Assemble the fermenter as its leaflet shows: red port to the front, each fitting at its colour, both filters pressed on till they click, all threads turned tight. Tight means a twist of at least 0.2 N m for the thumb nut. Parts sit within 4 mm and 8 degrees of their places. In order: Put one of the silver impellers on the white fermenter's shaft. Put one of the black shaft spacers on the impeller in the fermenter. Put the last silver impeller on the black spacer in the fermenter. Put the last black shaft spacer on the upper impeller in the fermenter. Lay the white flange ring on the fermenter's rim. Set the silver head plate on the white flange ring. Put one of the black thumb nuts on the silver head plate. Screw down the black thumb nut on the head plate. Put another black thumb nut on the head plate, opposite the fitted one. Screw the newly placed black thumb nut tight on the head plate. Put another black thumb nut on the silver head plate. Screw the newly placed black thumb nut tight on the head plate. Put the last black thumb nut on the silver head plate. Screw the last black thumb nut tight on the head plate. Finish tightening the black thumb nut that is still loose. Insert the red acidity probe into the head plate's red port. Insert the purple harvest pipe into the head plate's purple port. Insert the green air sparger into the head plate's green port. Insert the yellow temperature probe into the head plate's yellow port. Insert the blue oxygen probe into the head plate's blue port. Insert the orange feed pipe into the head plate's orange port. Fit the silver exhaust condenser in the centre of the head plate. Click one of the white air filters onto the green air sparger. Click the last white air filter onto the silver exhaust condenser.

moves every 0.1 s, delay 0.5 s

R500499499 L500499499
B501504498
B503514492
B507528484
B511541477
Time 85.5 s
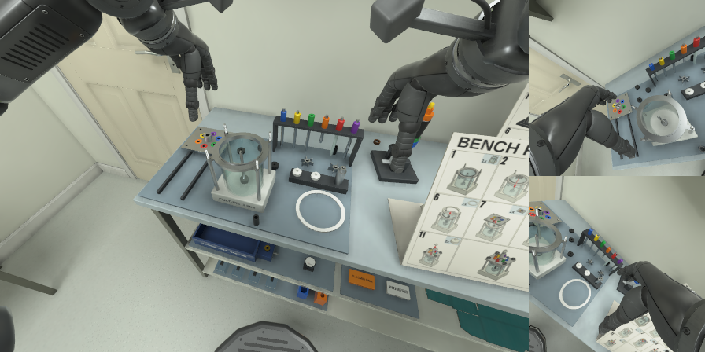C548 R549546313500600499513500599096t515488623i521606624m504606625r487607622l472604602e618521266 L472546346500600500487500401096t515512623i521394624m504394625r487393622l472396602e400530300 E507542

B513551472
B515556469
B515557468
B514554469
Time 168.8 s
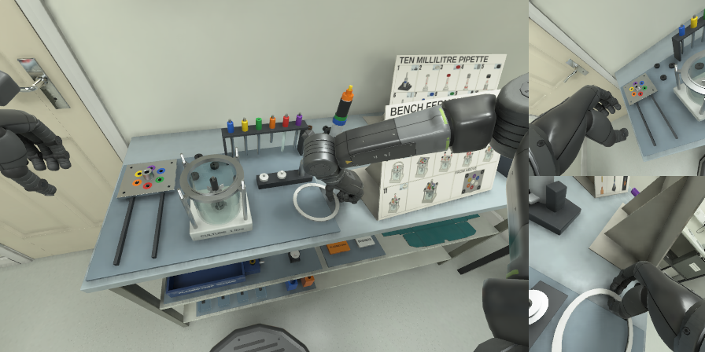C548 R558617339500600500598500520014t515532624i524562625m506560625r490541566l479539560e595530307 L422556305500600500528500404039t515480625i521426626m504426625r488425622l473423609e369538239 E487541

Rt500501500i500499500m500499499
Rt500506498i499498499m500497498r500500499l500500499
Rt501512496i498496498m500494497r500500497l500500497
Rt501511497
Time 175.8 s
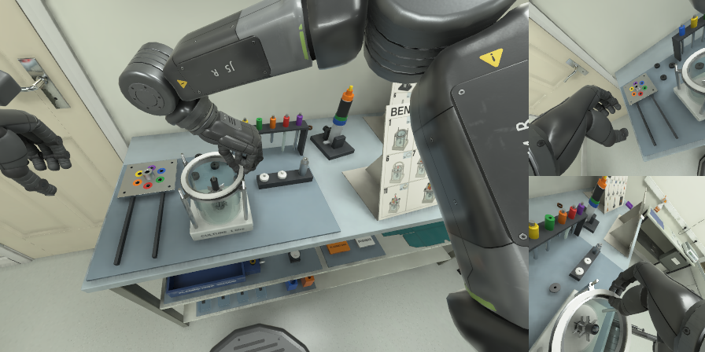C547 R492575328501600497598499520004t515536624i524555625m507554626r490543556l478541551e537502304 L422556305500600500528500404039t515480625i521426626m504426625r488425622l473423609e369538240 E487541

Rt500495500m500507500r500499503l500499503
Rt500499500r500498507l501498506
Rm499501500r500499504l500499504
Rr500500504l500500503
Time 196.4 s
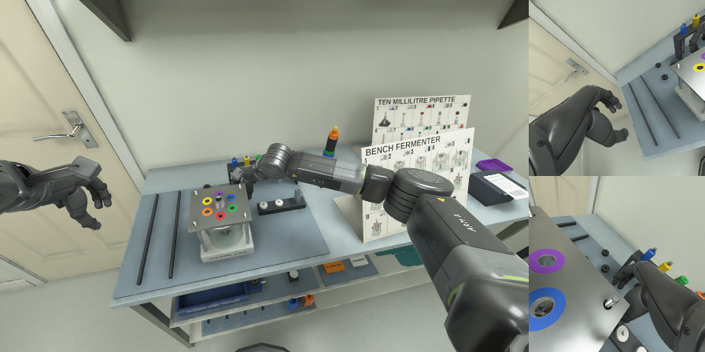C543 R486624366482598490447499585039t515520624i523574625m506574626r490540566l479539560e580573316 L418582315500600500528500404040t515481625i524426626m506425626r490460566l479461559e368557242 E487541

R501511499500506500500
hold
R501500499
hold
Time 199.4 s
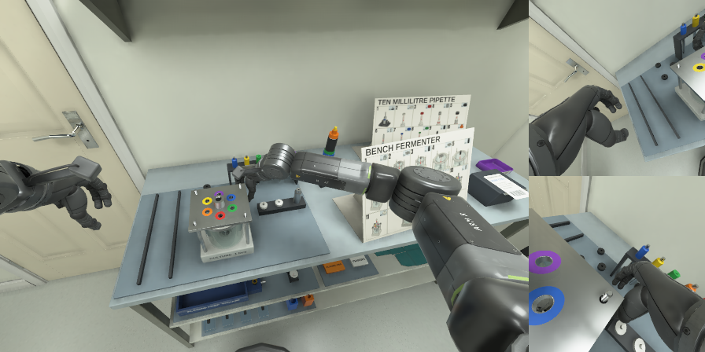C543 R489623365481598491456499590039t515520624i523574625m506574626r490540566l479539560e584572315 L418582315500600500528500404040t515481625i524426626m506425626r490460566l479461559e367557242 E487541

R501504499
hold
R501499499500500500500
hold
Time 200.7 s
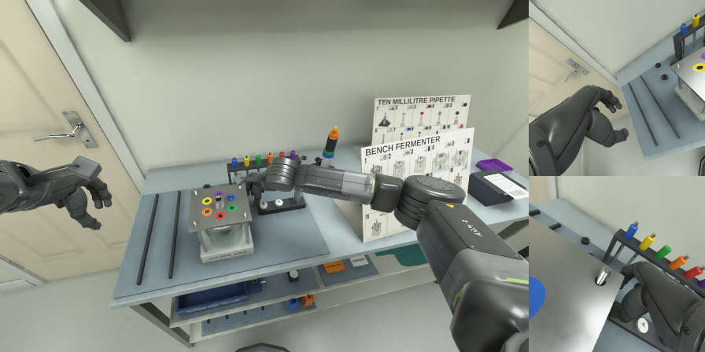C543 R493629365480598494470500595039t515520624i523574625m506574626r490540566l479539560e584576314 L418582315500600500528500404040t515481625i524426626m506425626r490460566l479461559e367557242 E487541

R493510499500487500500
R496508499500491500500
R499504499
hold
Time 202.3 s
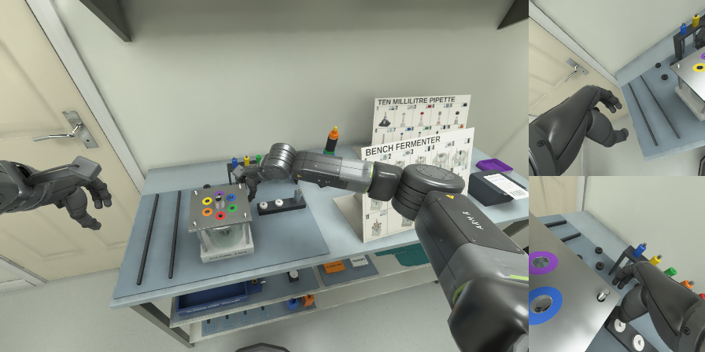C543 R490623365481598491456500590039t515520624i523574625m506574626r490540566l479539560e582571316 L418582315500600500528500404040t515481625i524426626m506425626r490460566l479461559e367557242 E487541

R501504499
hold
hold
R500493500500495500500
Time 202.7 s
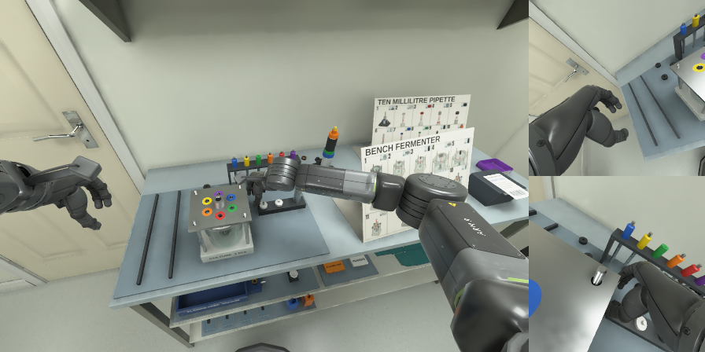C543 R494630365479598495476500597039t515520624i523574625m506574626r490540566l479539560e584575314 L418582315500600500528500404040t515481625i524426626m506425626r490460566l479461559e367557242 E487541

R497488500500490500500
R494486500500486500500
R489489500500484500500
R485493501500482500500
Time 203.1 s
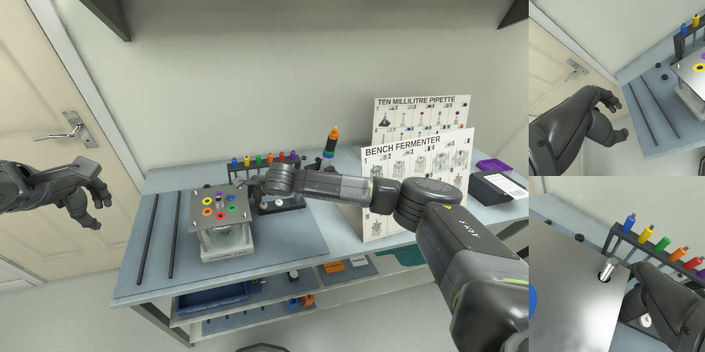C543 R494632365479598496480500598039t515520624i523574625m506574626r490540566l479539560e584577314 L418582315500600500528500404040t515481625i524426626m506425626r490460566l479461559e367557242 E487541

R482497501500482500500
R483502500500482501500
R486507499500483501500
R491510499500485500500
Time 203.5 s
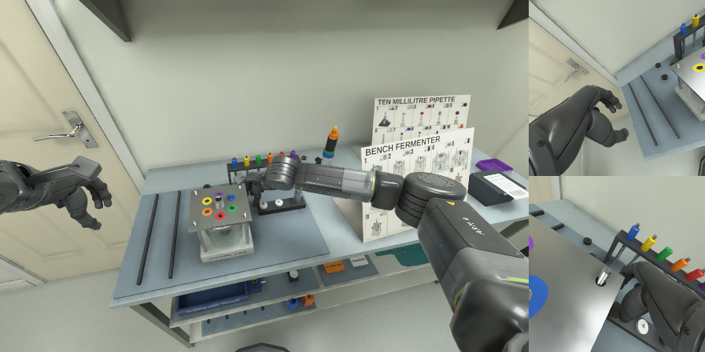C543 R492628365481598492464500593039t515520624i523574625m506574626r490540566l479539560e583573315 L418582315500600500528500404040t515481625i524426626m506425626r490460566l479461559e367557242 E487541

R495510500500488500500
R498507500
hold
hold
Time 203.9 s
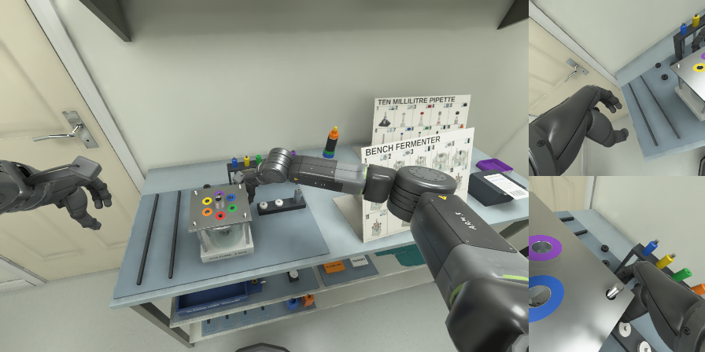C543 R486629365483598488445500583039t515520624i523574625m506574626r490540566l479539560e580572317 L418582315500600500528500404040t515481625i524426626m506425626r490460566l479461559e368557242 E487541

hold
R503493499501504500500
R505488499501509500500
R510486499500514500500
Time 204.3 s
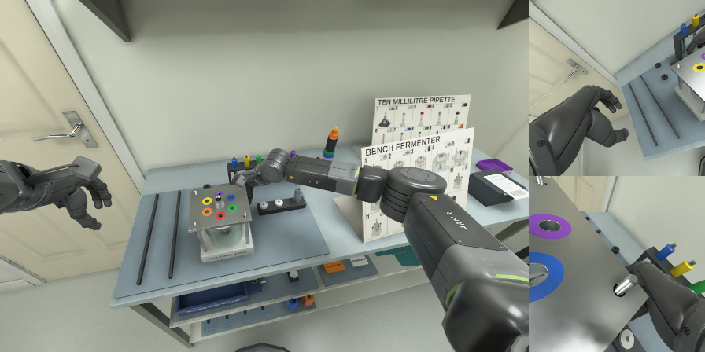C543 R484632365485598486434500575039t515520624i523574625m506574626r490540566l479539560e576573317 L418582315500600500528500404040t515481625i524426626m506425626r490460566l479461559e368557242 E487541

R514488498500517500500
R518493498500518500500
R519498498500518500500
R518503498500518500500
R515507498500517500500
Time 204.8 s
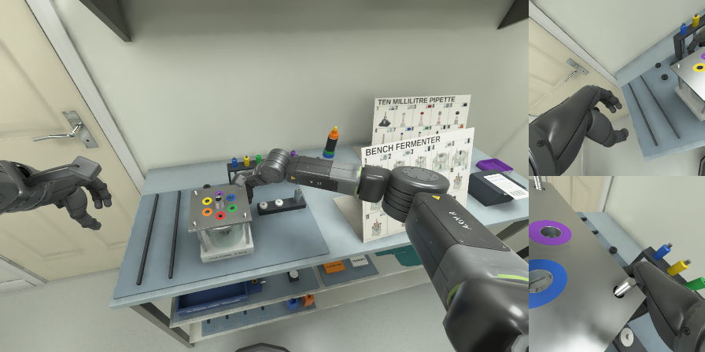C543 R484630365484598487438500579039t515520624i523574625m506574626r490540566l479539560e578572317 L418582315500600500528500404040t515481625i524426626m506425626r490460566l479461559e367557242 E487541

R510511498500514500500
R506511498500511500500
R502507498500507500500
hold
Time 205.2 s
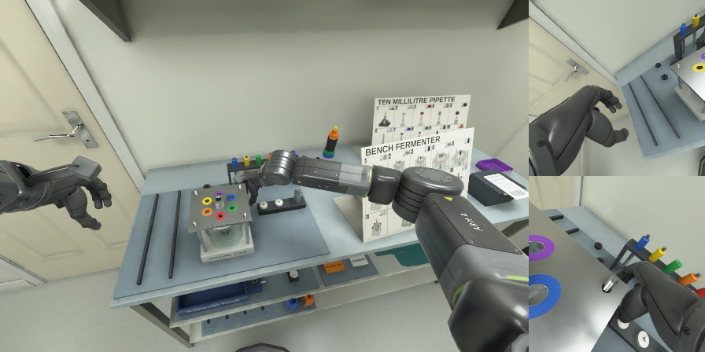C543 R490628365481598491458500591039t515520624i523574625m506574626r490540566l479539560e583572316 L418582315500600500528500404040t515481625i524426626m506425626r490460566l479461559e367557242 E487541

hold
R501499499
hold
R501495499500497500500
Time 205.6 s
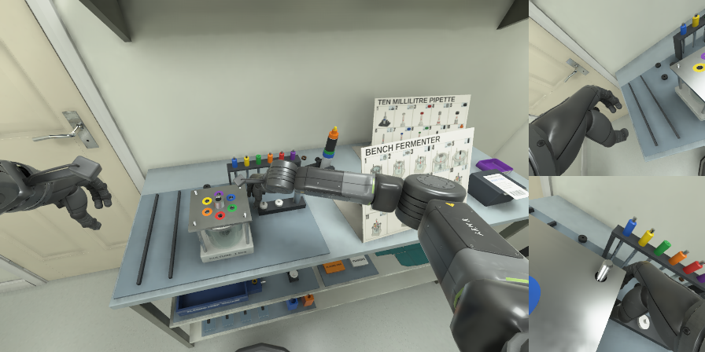C543 R494632365480598495478500597039t515520624i523574625m506574626r490540566l479539560e584575314 L418582315500600500528500404040t515481625i524426626m506425626r490460566l479461559e367557242 E487541

R500487500500493500500
R498479500500489500500
R494475500501485500500
R487480501500483500500
R480489502500482501500
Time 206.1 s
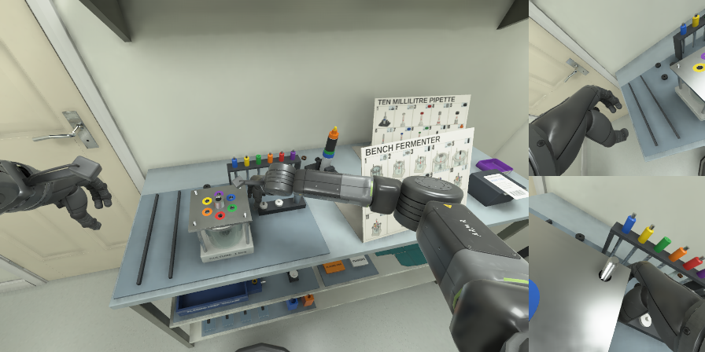C543 R494632364480598496480500598039t515520624i523574625m506574626r490540566l479539560e584576314 L418582315500600500528500404040t515481625i524426626m506425626r490460566l479461559e367557242 E487541

R478502502500482501500
R482514501500482500500
R488519500500484500500
R494520499500487500500
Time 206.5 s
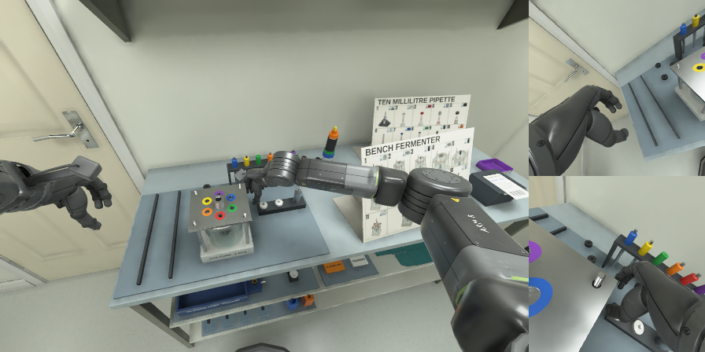C543 R493625365481598493464500593039t515520624i523574625m506574626r490540566l479539560e585572315 L418582315500600500528500404040t515481625i524426626m506425626r490460566l479461559e367557242 E487541

R498515499500491500500
hold
R501501499
hold
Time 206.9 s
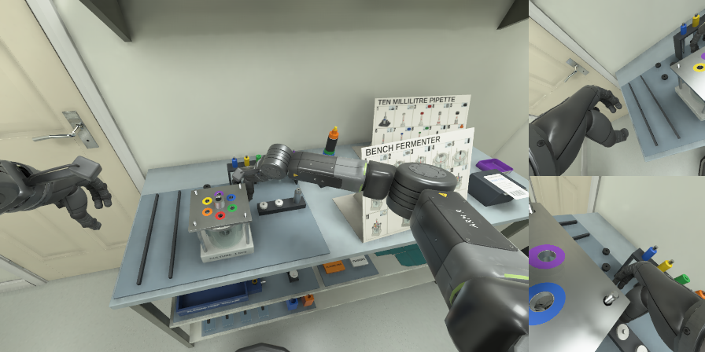C543 R485627366483598488442500581039t515520624i523574625m506574626r490540566l479539560e579570317 L418582315500600500528500404040t515481625i524426626m506425626r490460566l479461559e368557242 E487541

R501499499
R501498499
R503493499500504501500
R505488500500509501500
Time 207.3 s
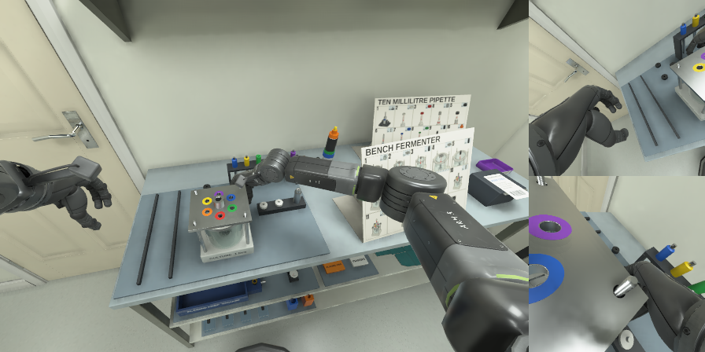C543 R483632365485598486434500575039t515520624i523574625m506574626r490540566l479539560e576573317 L418582315500600500528500404040t515481625i524426626m506425626r490460566l479461559e367557242 E487541

R510486499500514500500
R514488498500516500500
R518493498500518500500
R519498498500518500500
R518503497500518500500
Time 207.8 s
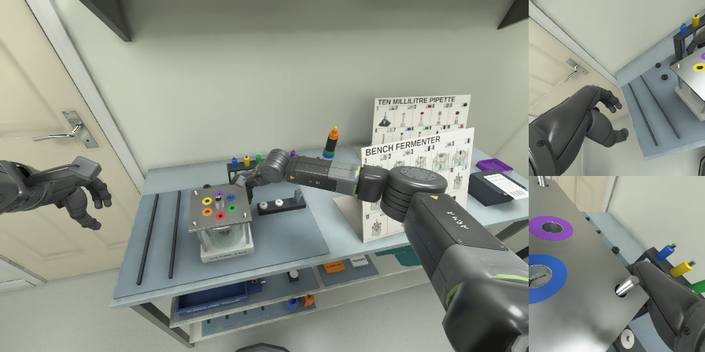C543 R484631365484598486435500576039t515520624i523574625m506574626r490540566l479539560e577572317 L418582315500600500528500404040t515481625i524426626m506425626r490460566l479461559e367557242 E487541

R515507497501517500500
R510511498500515500500
R505511499500511500500
R502507499500506500500
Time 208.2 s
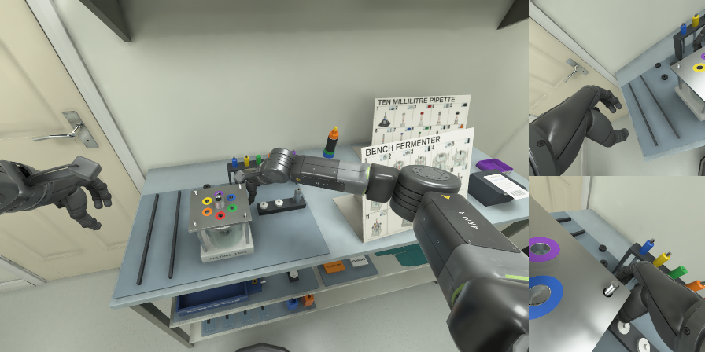C543 R488627365481598490452500588039t515520624i523574625m506574626r490540566l479539560e582571316 L418582315500600500528500404040t515481625i524426626m506425626r490460566l479461559e367557242 E487541

hold
hold
hold
R499493499500496500500
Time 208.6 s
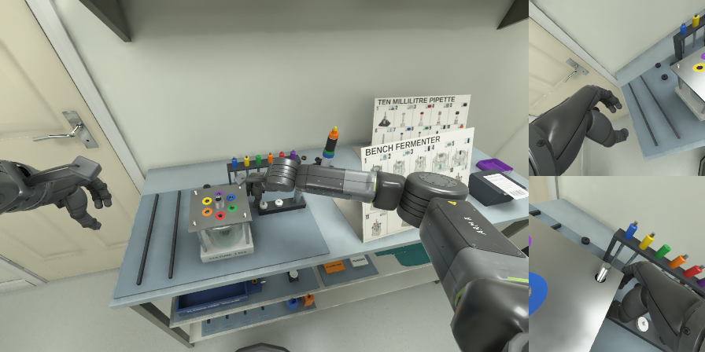C543 R494630365479598495474500597039t515520624i523574625m506574626r490540566l479539560e584574314 L418582315500600500528500404040t515481625i524426626m506425626r490460566l479461559e367557242 E487541

R497488499500491500500
R494487500500486500500
R490490501500484500500
R485494501500482500500
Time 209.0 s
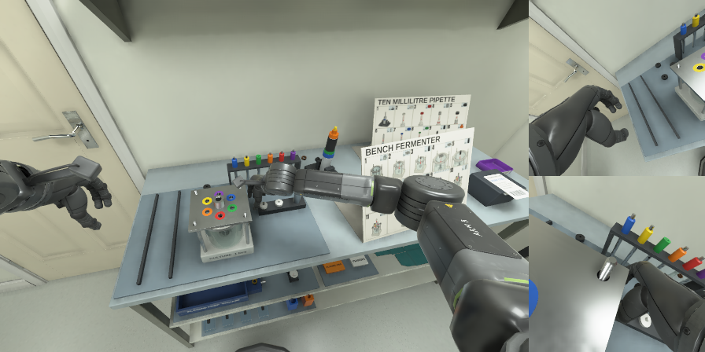C543 R494632365479598496480500598039t515520624i523574625m506574626r490540566l479539560e584576314 L418582315500600500528500404040t515481625i524426626m506425626r490460566l479461559e367557242 E487541

R482497501500481500500
R483503501500482500500
R486507500500483500500
R491511499500486500500
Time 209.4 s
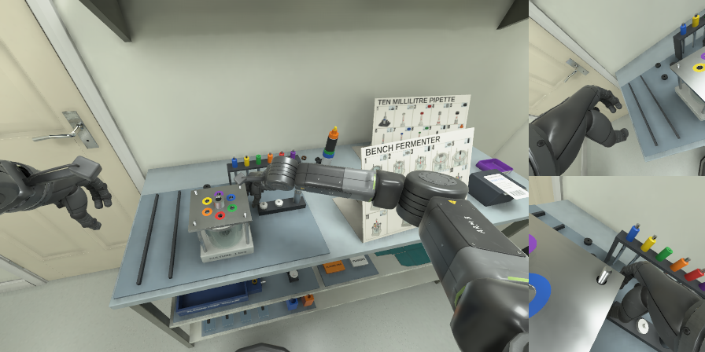C543 R492628365480598492464500593039t515520624i523574625m506574626r490540566l479539560e584572315 L418582315500600500528500404040t515481625i524426626m506425626r490460566l479461559e367557242 E487541

R496510499500489500500
R499506499500494501500
hold
R501499500
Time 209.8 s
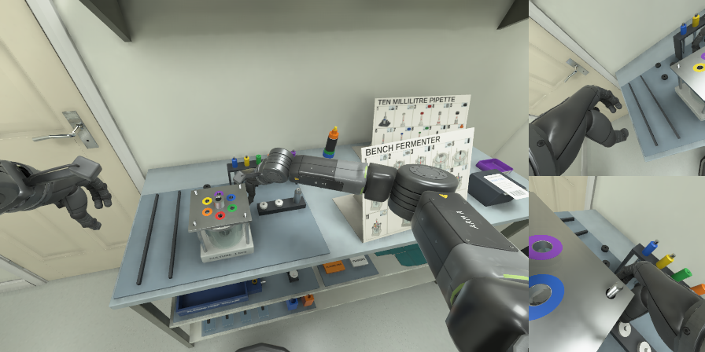C543 R486629365483598488444500583039t515520624i523574625m506574626r490540566l479539560e580571317 L418582315500600500528500404040t515481625i524426626m506425626r490460566l479461559e368557242 E487541

hold
hold
R501507500499498502500
R501514501497496503500
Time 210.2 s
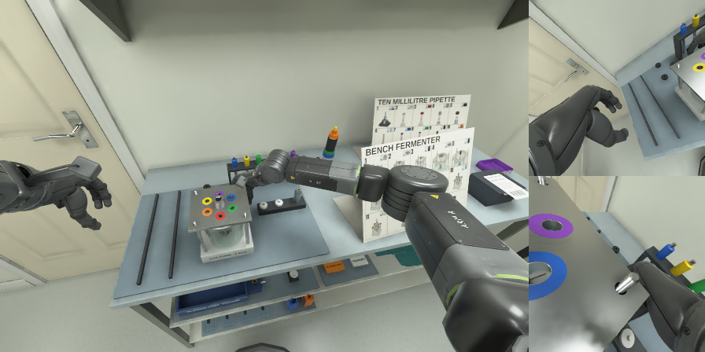C543 R484632365484598486434500575039t515520624i523574625m506574626r490540566l479539560e577572317 L418582315500600500528500404040t515481625i524426626m506425626r490460566l479461559e367557242 E487541

R501519501497496503500
R500517500
R501511499
hold
Rm500501500
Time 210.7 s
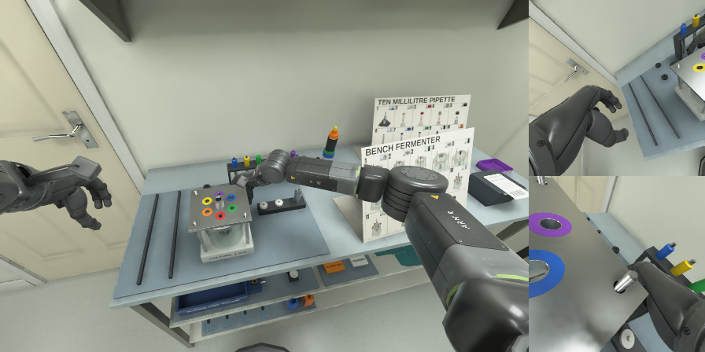C543 R484633365483597485433500575039t515520624i523574625m506574626r490540566l479539560e577573317 L418582315500600500528500404040t515481625i524426626m506425626r490460566l479461559e367557242 E487541

hold
hold
R501500498t500506500i500495500m500494500
R501499498t500512500i500489500m500489500
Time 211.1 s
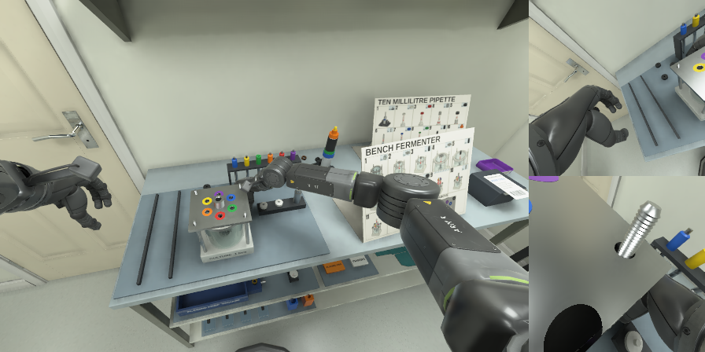C543 R483639366481597482431500572039t515520624i523574625m506574625r490540566l479539560e575576316 L418582315500600500528500404040t515481625i524426626m506425626r490460566l479461559e367557242 E487541

Rt500512500i500488500m500488500
Rt500502500i500497500m500498500
R502499499t500505498i500498499m500499499r500500499l500501499
Rt501511496i499496498m500497498r500500497l501500497
Rt501516495i499493498m500494498
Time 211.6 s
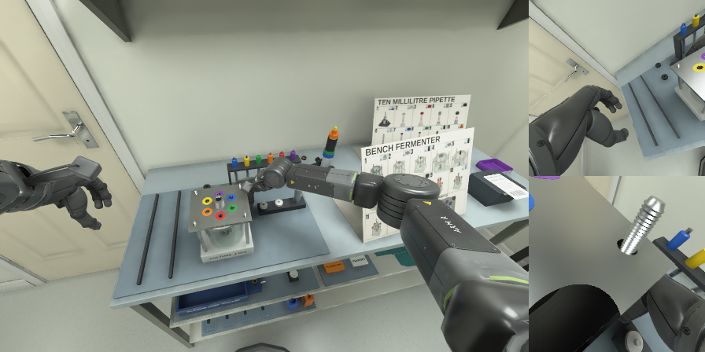C543 R483639366481597483431499572035t515523625i523572625m506573625r490540566l479539560e575577317 L418582315500600500528500404040t515481625i524426626m506425626r490460566l479461559e367557242 E487541

Rt501511497i499494498r500500497l501500497
Rt501507499i499494499m500496499r500500497l501500497
hold
Rt501508498r500500497l500500498
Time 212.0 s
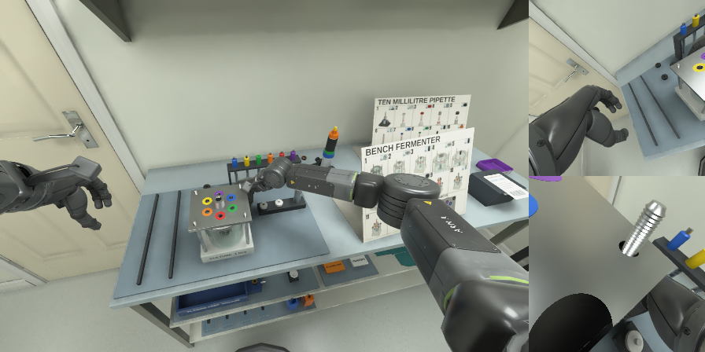C543 R484639366481597482431500572022t515529624i524566625m506566625r490540565l479539559e576576316 L418582315500600500528500404040t515481625i524426626m506425626r490460566l479461559e367557242 E487541

Rr500501497l500500498
hold
R500492499r500501498l500501498
R501481499
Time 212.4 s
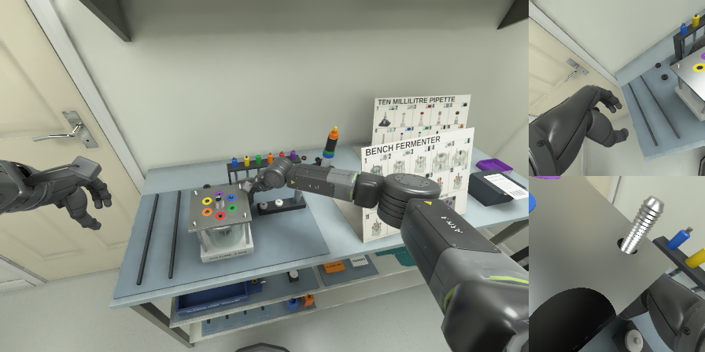C543 R484639366481597482431500572020t515530624i524565625m506565625r490540561l479539555e576576316 L418582315500600500528500404040t515481625i524426626m506425626r490460566l479461559e367557242 E487541

R501466500500499500500
R501455500500498500500r499501499l500501499
R501447500500496500500
R501443499500496500500
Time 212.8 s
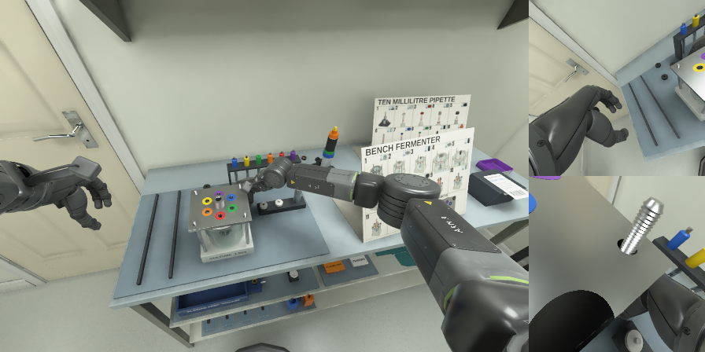C543 R484639366481597482431500572020t515530624i523565625m506565625r491540558l479539553e576576317 L418582315500600500528500404040t515481625i524426626m506425626r490460566l479461559e367557242 E487541

R501443499500496500500r500502499l500501499
R500443500500496500500
R502445496499495500500e502473503
R503447488499495500500e506472501
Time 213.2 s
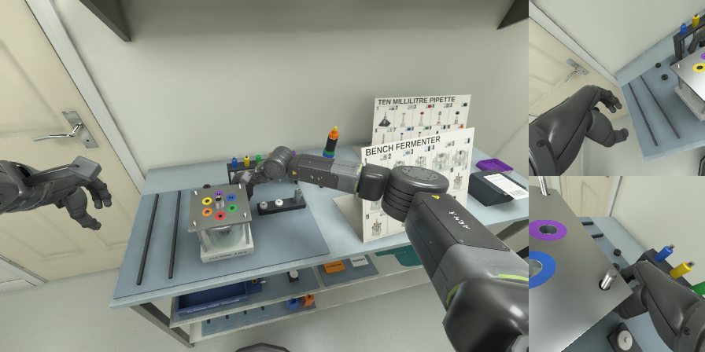C543 R484626366482597482430500571020t515530624i523565625m506565625r490541557l478541552e578569318 L418582315500600500528500404040t515481625i524426626m506425626r490460566l479461559e367557242 E487541

R507459474500495500500e515479497
R510475460500495500500 Le499497499
R513489450500495500500t502509498i499494498
R513497446500496500500t502511497m500496499
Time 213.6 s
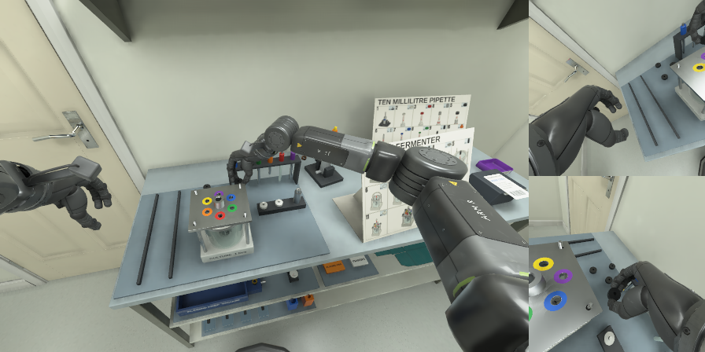C543 R484603366483597481426500567020t515530624i523565625m506565625r490543556l478542551e579558320 L418582315500600500528500404040t515481625i524426626m506425626r490460566l479461559e367557242 E487541

R513499446499496500500t502512496i499493497m500495498
R512501449499495500500t501513496i499493498
R510503457499495500500t501514496i499491498m499494498
R507507468
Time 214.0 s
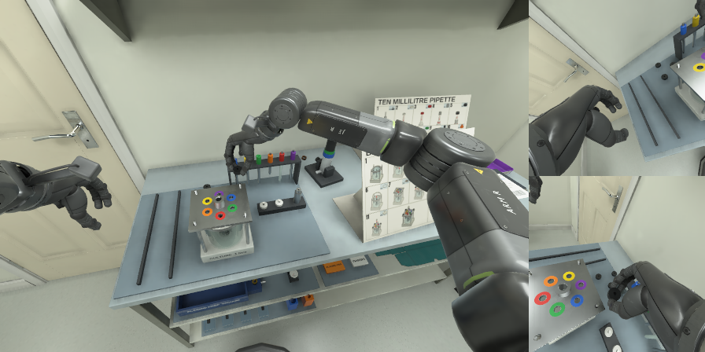C543 R486589354484597480421500562020t515530624i523565625m506565625r490543556l478542551e587552317 L418582315500600500528500404040t515481625i524426626m506425626r490460566l479461559e367556242 E487541

R505507481
R502504491t501509498i499494498m500496499
hold
hold
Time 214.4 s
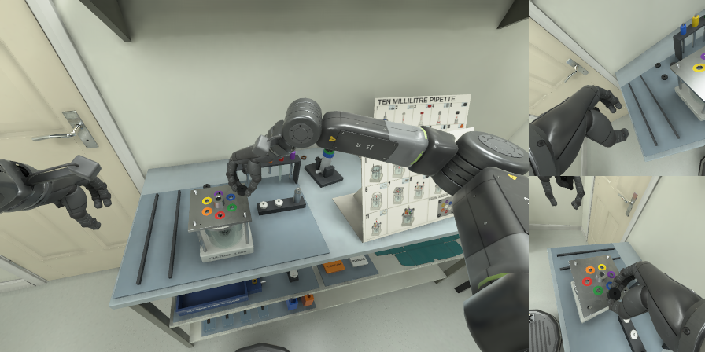C543 R490589335485597479418500557019t516531624i524565625m506565625r490543556l478542551e594552314 L418582315500600500528500404040t515481625i524426626m506425626r490460566l479461559e367556242 E487541

hold
hold
R501501499
R500503498
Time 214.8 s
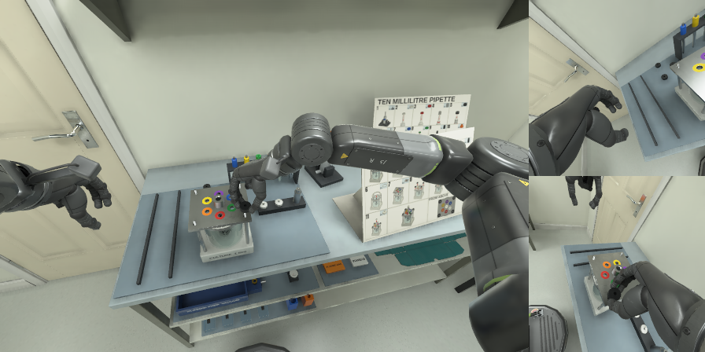C543 R492591326486597479417500555019t515531624i524565625m506564625r490543556l478542551e597554312 L418582315500600500528500404040t515481625i524426626m506425626r490460566l479461559e367556242 E487541

R500504498
R500504499
hold
R500501500
hold
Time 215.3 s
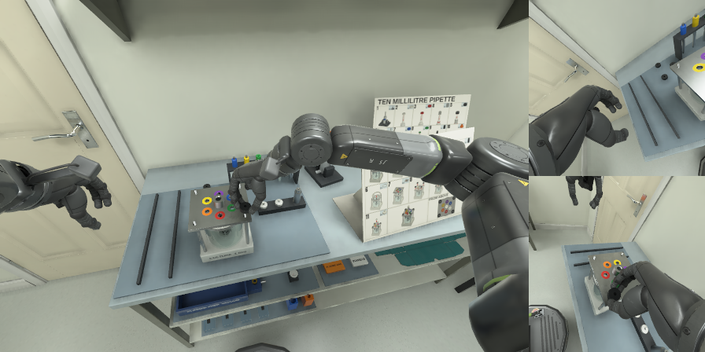C543 R492592326486597478417500555019t515530624i524565625m506564625r490543556l478542551e597554312 L418582315500600500528500404040t515481625i524426626m506425626r490460566l479461559e367556242 E487541

R500501498
hold
R501500498
R502500498
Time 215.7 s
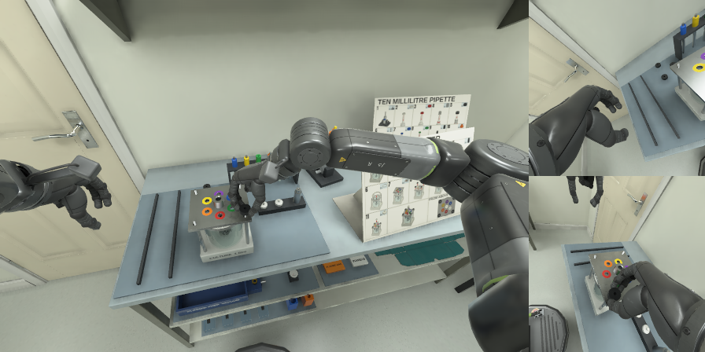C543 R492593326486597478417500555019t515530624i524565625m506564625r490543556l478542551e597555312 L418582315500600500528500404040t515481625i524426626m506425626r490460566l479461559e367556242 E487541

hold
R502500499t501511497i499493499
R501500500t502513496i499492498m500495498
R501501499t502514496m500494498
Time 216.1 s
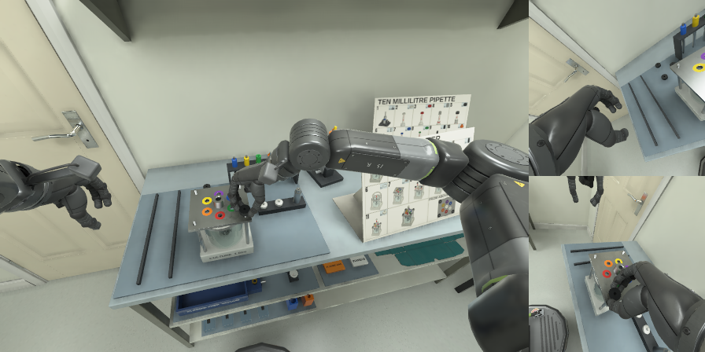C543 R491594326486597478417500555019t515530624i524565625m506564625r490543556l478542551e597555312 L418582315500600500528500404040t515481625i524426626m506425626r490460566l479461559e367556242 E487541

R500503499t501511497m501495498
R500504499t501509498i498494498m501496499
R500504499
hold
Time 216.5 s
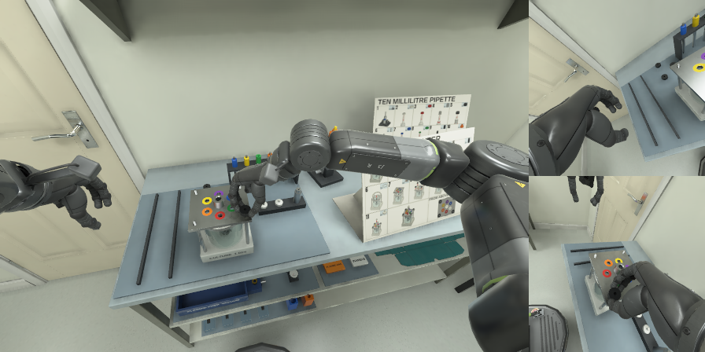C543 R492594326486597478417500555019t515531624i524565625m506565625r490543556l478542551e597555312 L418582315500600500528500404040t515481625i524426626m506425626r490460566l479461559e367556242 E487541

Rt502511497i499493498
Rt502513496i499492498m500495498
Rt502514496m500494498
hold
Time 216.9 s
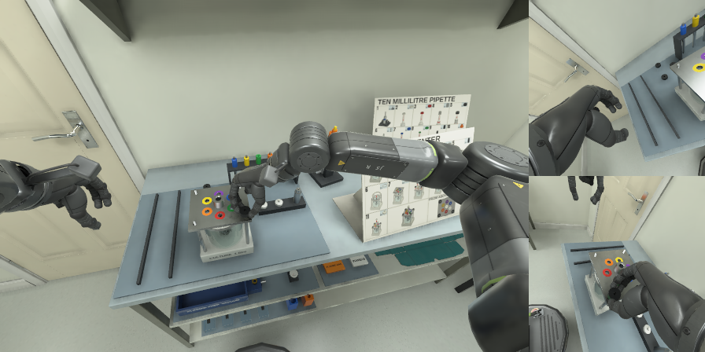C543 R492595326486597478417500555019t515531624i524565625m506565625r490543556l478542551e597556312 L418582315500600500528500404040t515481625i524426626m506425626r490460566l479461559e367556242 E487541

R501501498502500499500i499491498
R500500497506500496500
R500500497510500494500
R499500497511500493500
R499500496511500493500
R499500497510500493500
R500500497508499495500
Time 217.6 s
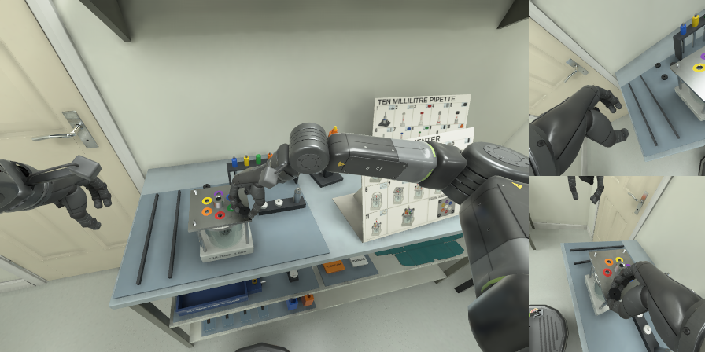C543 R491596326486597480417500555019t515531624i524565625m507565625r490543556l478542551e596555312 L418582315500600500528500404040t515481625i524426626m506425626r490460566l479461559e367556242 E487541

hold
R501500499502500499500
R501500499
hold
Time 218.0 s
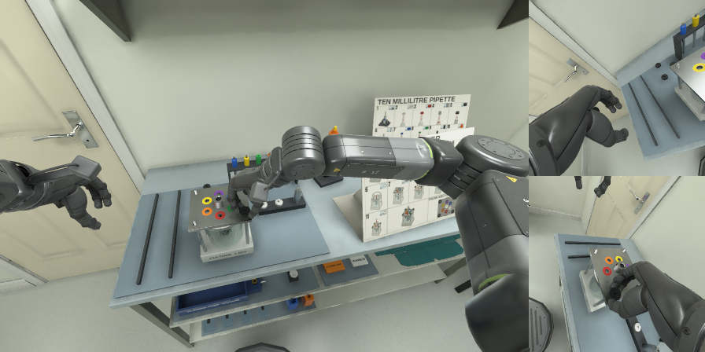C543 R491596326495600493417500555019t515531624i524564625m507565625r490543556l478542551e594553314 L418582315500600500528500404040t515481625i524426626m506425626r490460566l479461559e367556242 E487541

R501500499500503500500
R501501499500521500500
R500501498500540499500t503514496i498492497m499493497
R500500499500554500500
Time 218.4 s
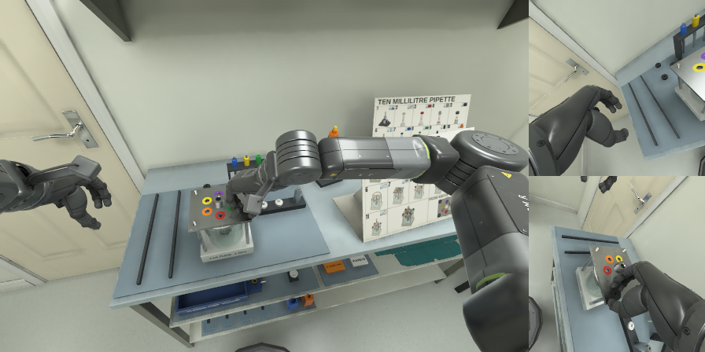C543 R491596326499600500416499555019t515531624i524564625m507565625r490543556l478542551e592552315 L418582315500600500528500404040t515481625i524426626m506425626r490460566l479461559e367556242 E487541

R500500499500559500500
R500500499500561500500e438486514
R499500499500560499500e436464509
R500500499500560499500e437451502
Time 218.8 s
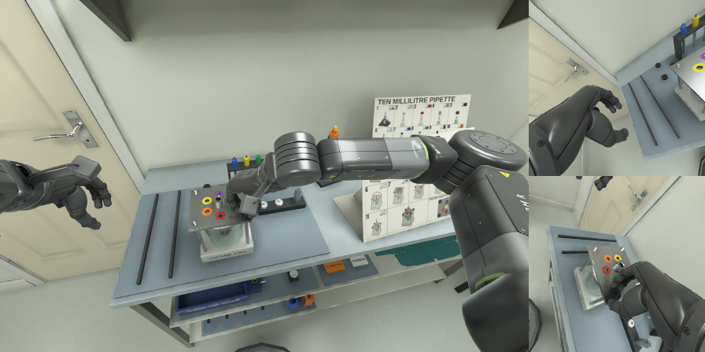C543 R491596326499600500422500563018t515531624i524564625m507565625r490543556l478542551e590552316 L418582315500600500528500404040t515481625i524426626m506425626r490460566l479461559e367556242 E487541

R500500499500561499500e442449496 Le500500500
R500500499500562499500e448453490
R500500499500560499500e453456485
R501500499500542499500e467470487
